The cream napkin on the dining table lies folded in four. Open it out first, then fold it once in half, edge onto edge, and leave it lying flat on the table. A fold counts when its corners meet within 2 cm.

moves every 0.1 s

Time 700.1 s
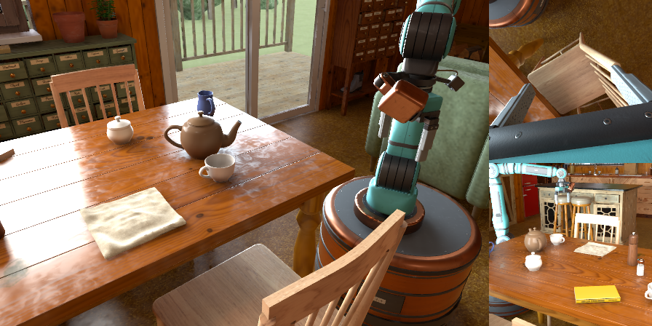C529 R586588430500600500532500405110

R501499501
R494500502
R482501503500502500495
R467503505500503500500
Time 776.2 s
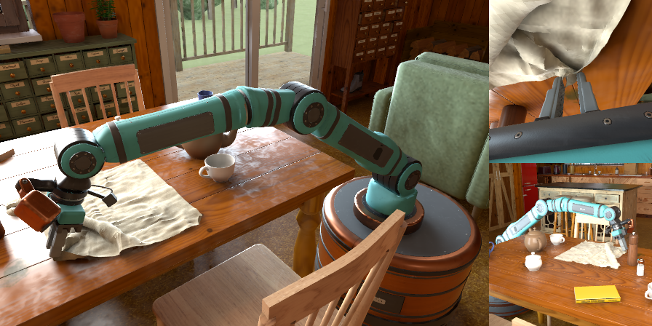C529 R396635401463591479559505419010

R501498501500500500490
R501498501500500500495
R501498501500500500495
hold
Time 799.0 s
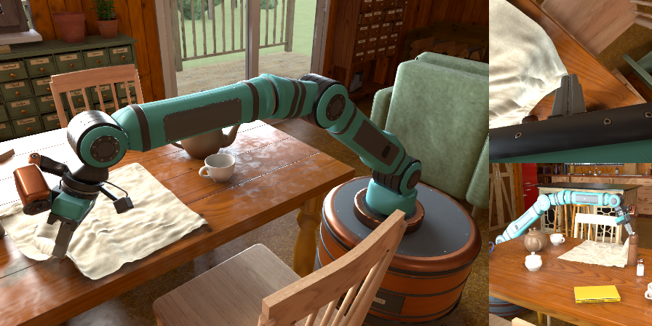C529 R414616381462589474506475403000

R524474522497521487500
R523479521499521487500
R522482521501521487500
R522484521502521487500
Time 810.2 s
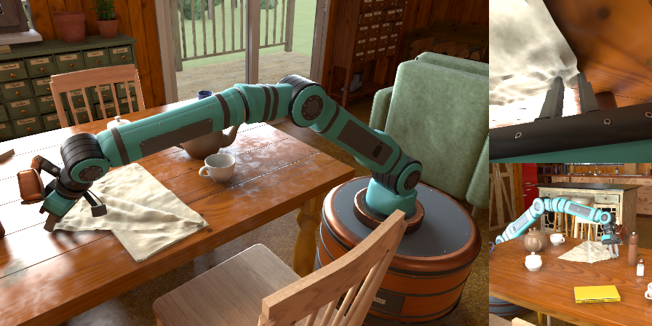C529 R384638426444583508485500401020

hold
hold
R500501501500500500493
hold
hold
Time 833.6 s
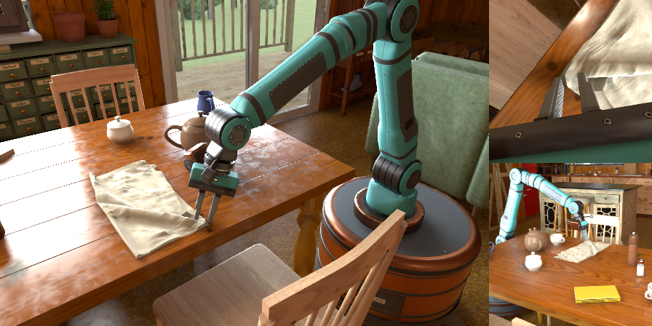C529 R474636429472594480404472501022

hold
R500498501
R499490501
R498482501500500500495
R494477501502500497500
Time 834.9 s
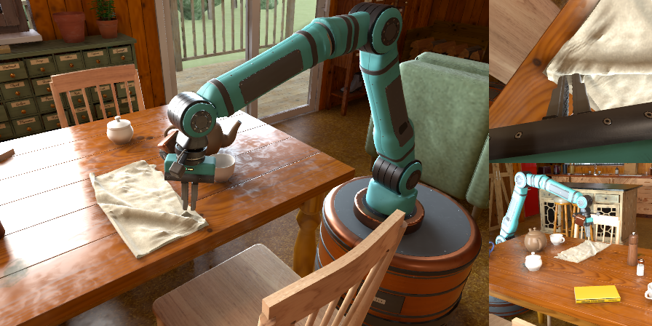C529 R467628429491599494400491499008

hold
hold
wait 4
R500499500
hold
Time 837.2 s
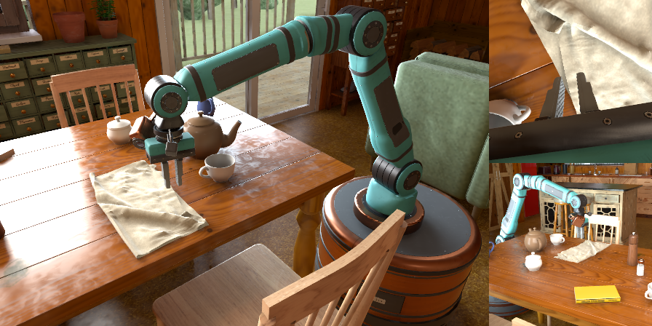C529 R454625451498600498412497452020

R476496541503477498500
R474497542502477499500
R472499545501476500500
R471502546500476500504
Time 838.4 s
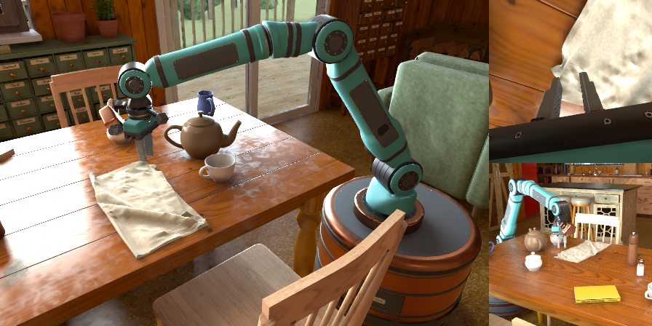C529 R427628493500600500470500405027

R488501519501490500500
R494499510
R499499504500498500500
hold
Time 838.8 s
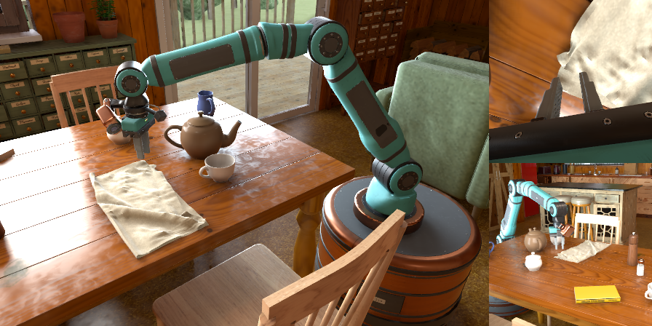C529 R424628496500600500477500403027

hold
hold
hold
R501498500
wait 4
R501498499
hold
hold
R503500500501504500497
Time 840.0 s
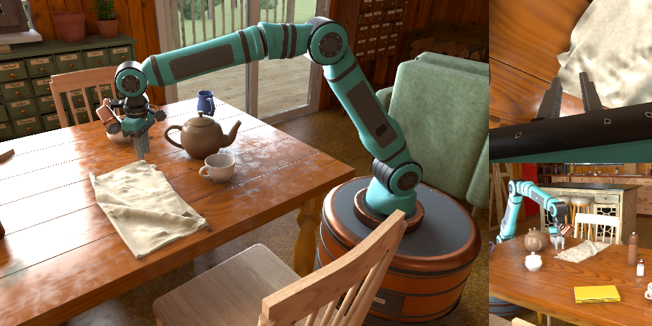C529 R424628496500600500477500403027

R505501501502508499492
R507502501503514498500
R508503502505518498495
R509504502506521497500
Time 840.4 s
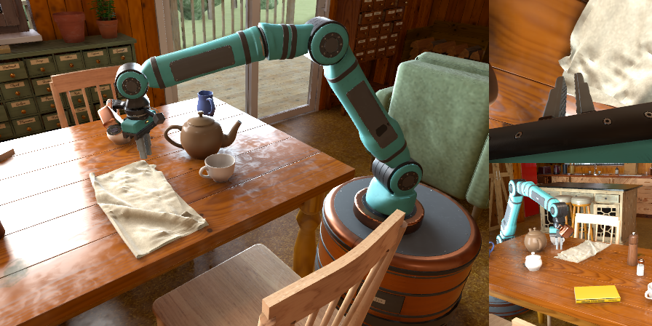C529 R426629496503600503462504408014

R509505502506523497496
R510505502506524497500
R510505502506524497500
R510505502506524497500
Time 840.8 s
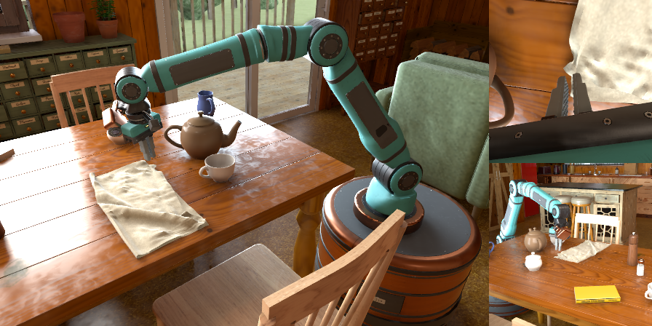C529 R429631497508599508440511421009

R509506502506524496491
R508507501505522496500
R508509501505519497500
R507514501503513498500
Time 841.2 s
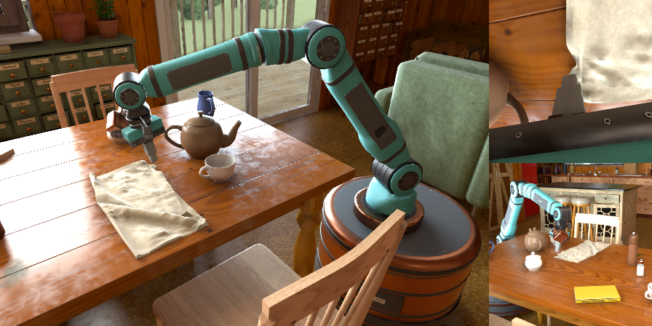C529 R431634498514598511423518438000

R505517501
R503514500
R502508500
hold
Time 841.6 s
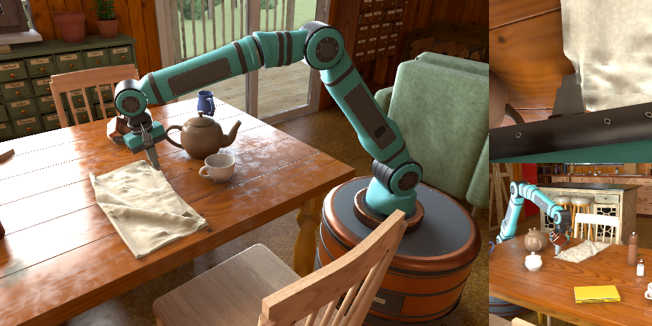C529 R432639498515598511421519442000

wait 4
R500500500
R499501502500498500500
R496501505500495500500
R493501510500491500500
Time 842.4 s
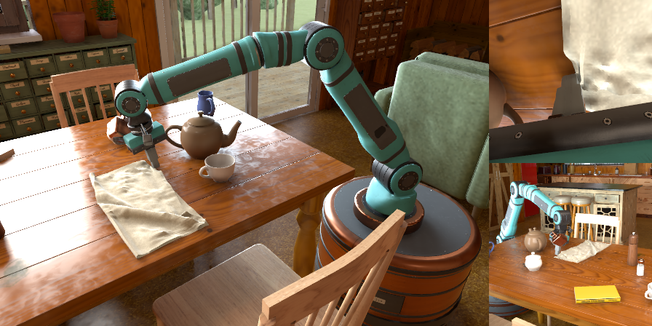C529 R432639498515598512422519440000

R490501513500488500500
R489501516500486500500
R488501517500485500500
R488501517500484500500
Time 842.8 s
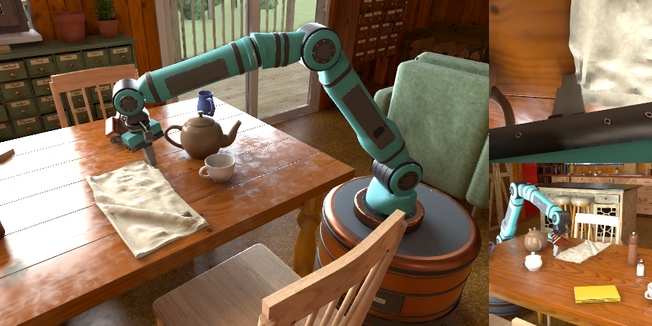C529 R428639502513598514431519430000

R488500517500484501500
R490500515501487501500
R492500512501489500500
hold
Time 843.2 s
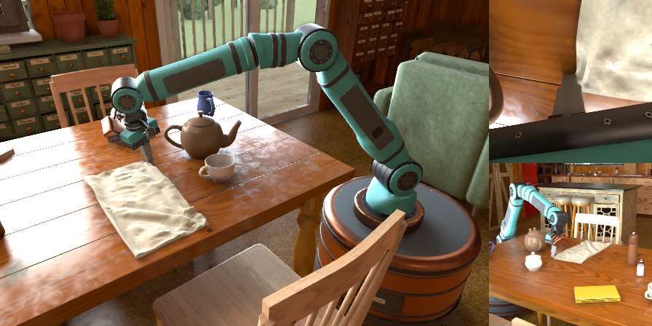C529 R425639507511598515442519421000

R498500504500496500500
hold
hold
hold
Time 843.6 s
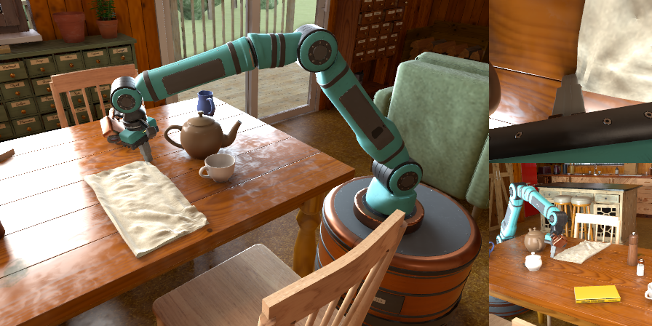C529 R424639508510598516446519418000

R500489499
R499479497
R496473490497495502500
R493473484493490504500
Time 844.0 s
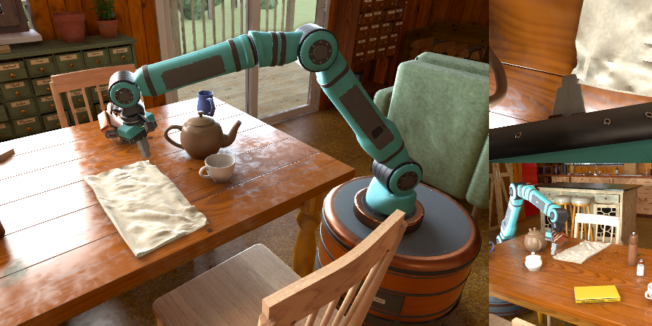C529 R423634507509598515448517417000

R489478477490485505500
R488482474488483506500
R489487475489484505500
R491490479491487504500
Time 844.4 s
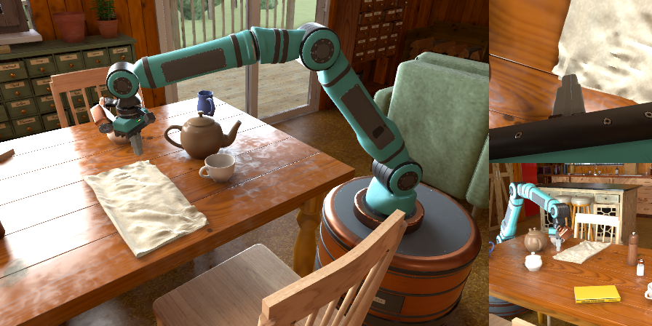C529 R420629500503600505461506408000

R494493486494491503500
R497496492
hold
hold
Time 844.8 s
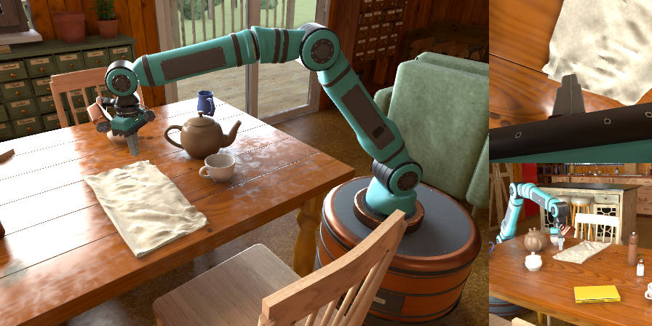C529 R418627496500600500468500405000

hold
R502500502501503499500
R504502506502507498500
R507504510504511497500
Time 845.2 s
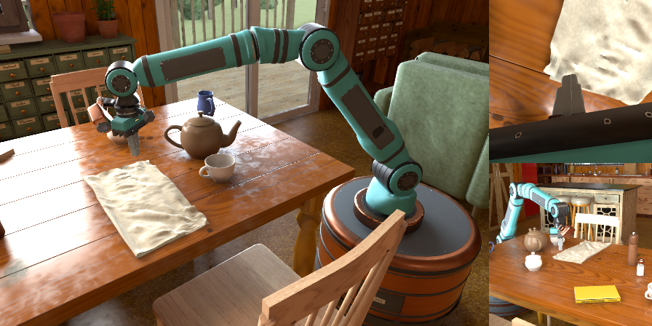C529 R418628497501600501466501406000

R509505513505515496500
R510506515506517496500
R510507516507519496500
R511508517507519495500
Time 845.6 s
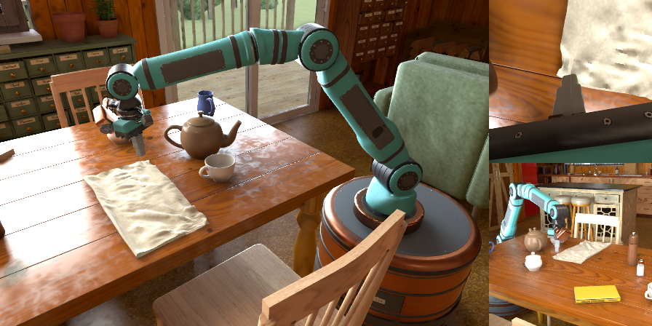C529 R421631502506600507448509415000

R511509516507519495500
R510511515506517495500
R508514512505514496500
R506516509504509497500
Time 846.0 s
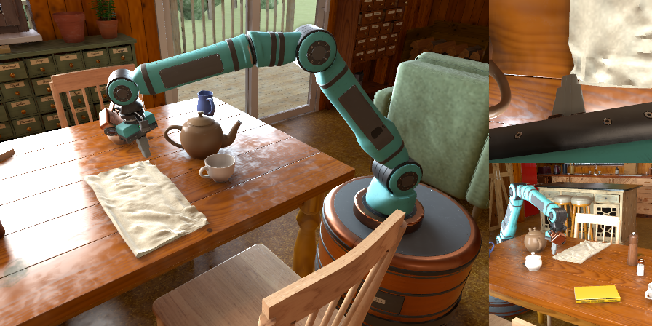C529 R424635506513598511434517427000

R504517505
R503512502
hold
hold
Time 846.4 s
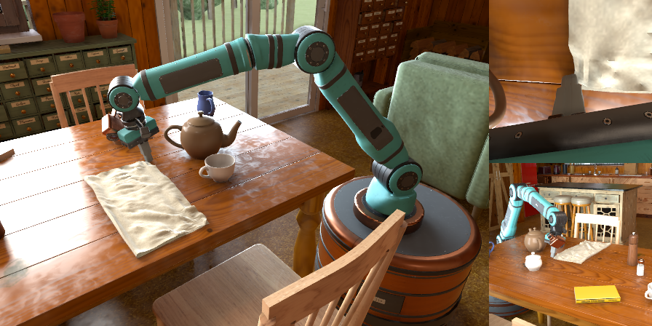C529 R425639507515598512432519429000

R501500500
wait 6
R501500500
hold
R500500500500499501500
R497500501500496501500
R495500502500494500500
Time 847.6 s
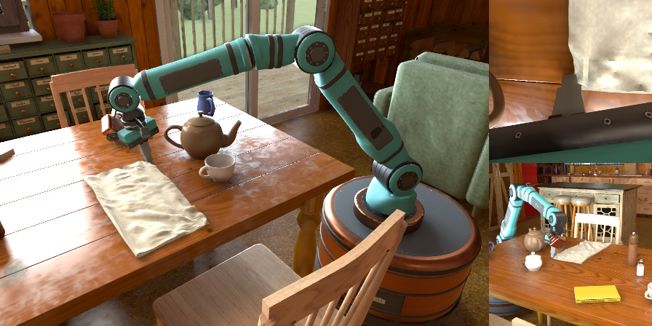C529 R424639508514598513434519428000

R494500503500492500500
R493500504500492500500
R493500504500492500500
R494500503500493500500
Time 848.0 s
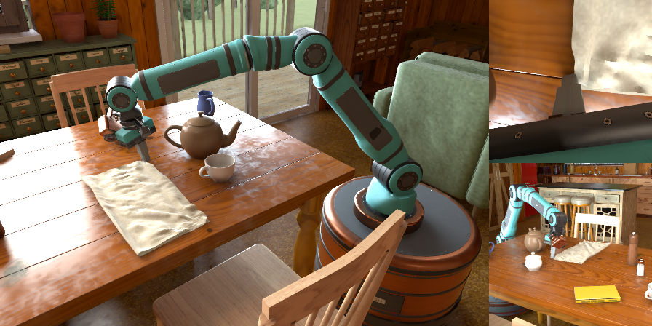C529 R422639509513598514440519422000

hold
hold
hold
hold
R501492500
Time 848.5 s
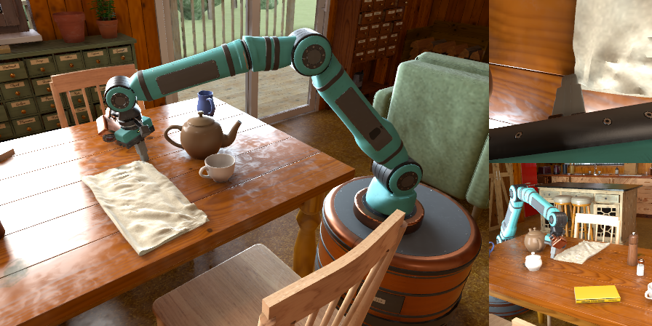C529 R421639509513598514442519420000

R501484498
R500476492498499502500
R499472485495498505500
R498474476492498507500
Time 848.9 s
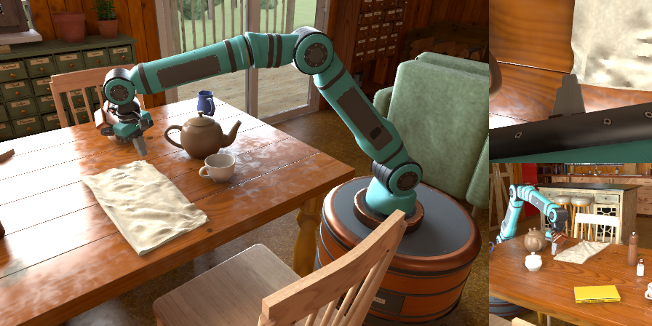C529 R421632506510599511443515419000

R498479470490497509500
R498485470491497508500
R498489473492498507500
R499492482494499505500
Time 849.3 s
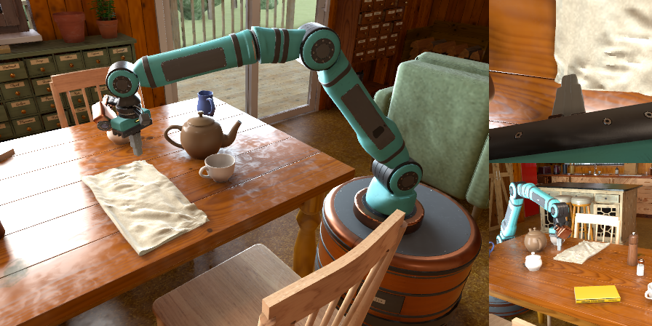C529 R420628497502600502444503417000

hold
hold
hold
hold
R498500500500503500510
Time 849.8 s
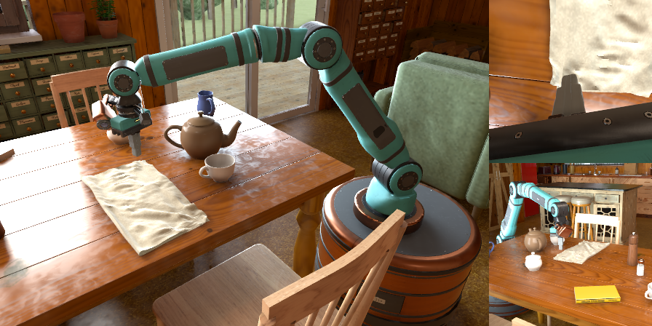C529 R419627496500600500445500417000

R496501500500507500508
R492504499500513500500
R490505499500517500505
R488507499500520500500
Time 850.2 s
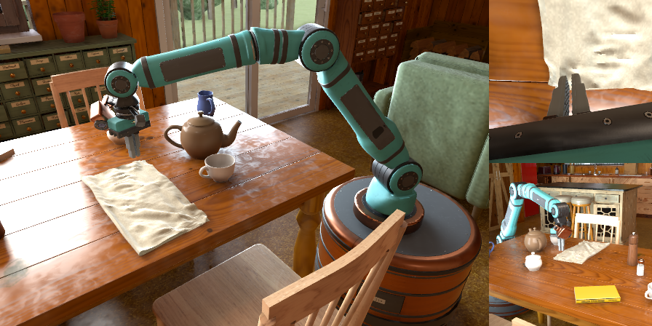C529 R418628496500600500438500422006

R487507500500522500505
R487508500500523500500
R488509499500523500503
R489511499501520500500
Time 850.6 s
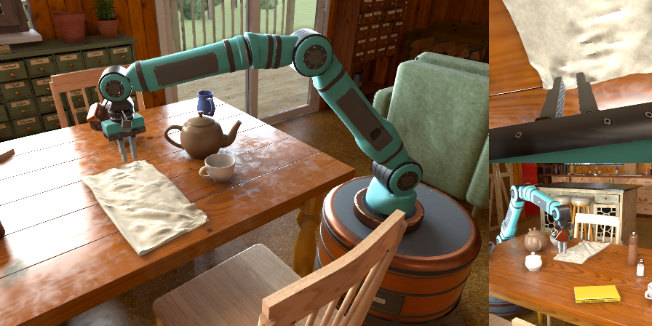C529 R413632496500600500419500442019

R490513499501517501500
R493517499500511500500
R496518500500506500500
R499513500
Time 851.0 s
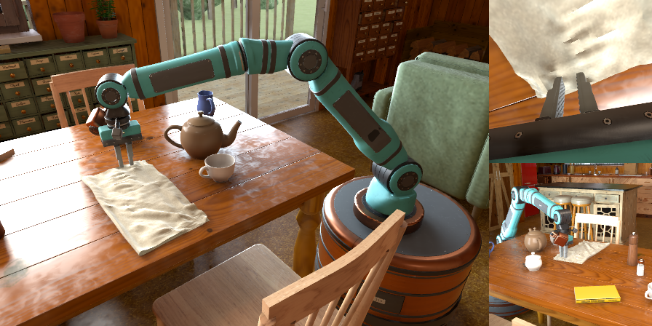C529 R410636495500600500411500454019

R500507500
hold
hold
hold
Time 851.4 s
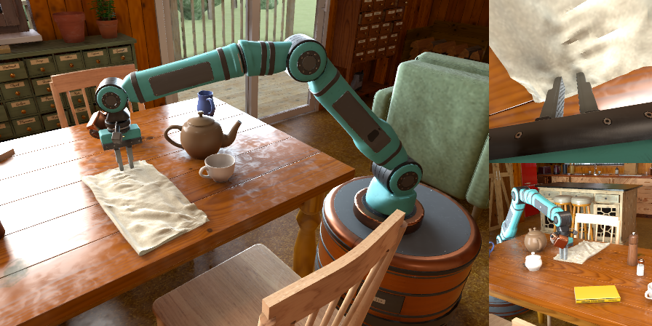C529 R410639496500600500411500455019

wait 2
R501500500
R501500500500500500491
R501501500
hold
R501500500500500500503
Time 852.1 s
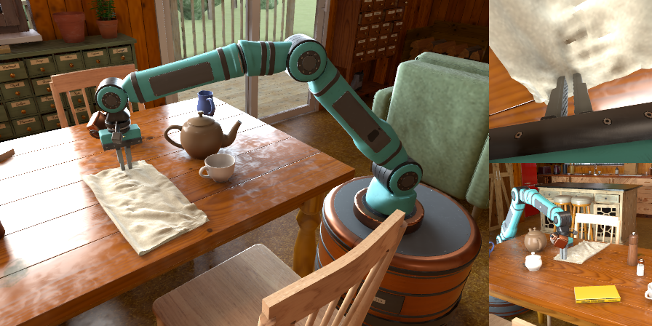C529 R410639496500600500411500455010

R501500500500500500497
hold
hold
R501500499500500500504
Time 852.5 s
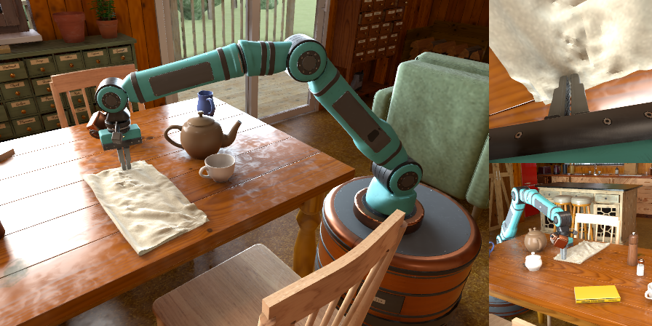C529 R410639496500600500411500455004

R501500500500500500495
hold
hold
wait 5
R497499498
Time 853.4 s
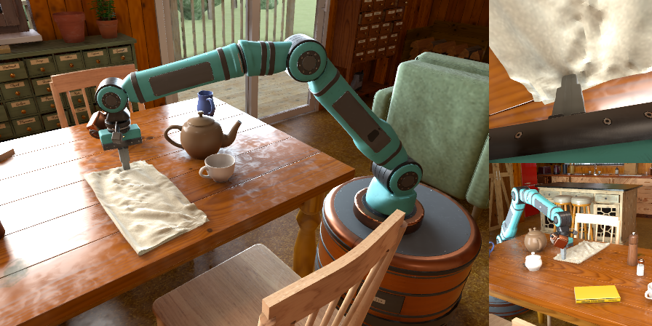C529 R410639496500600500411500455000

R492498496
R488498494
R487497493
R491490491
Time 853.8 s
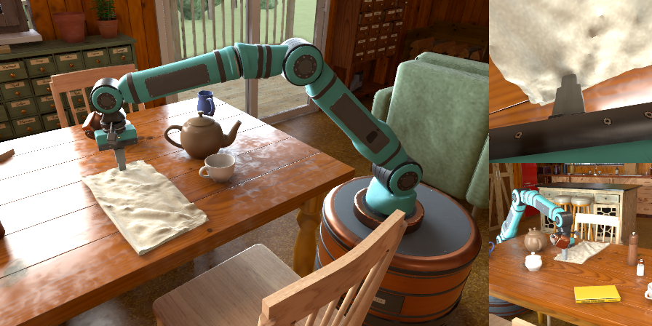C529 R406639494500600500411500455000

R497483489
R504477488
R509476489
R509481492
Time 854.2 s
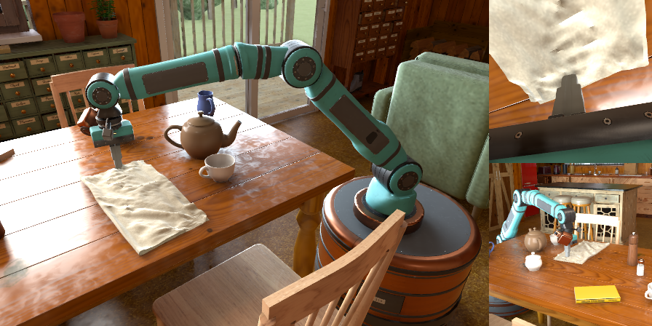C529 R406635491500600500411500455000

hold
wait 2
R501498500
hold
R502498499
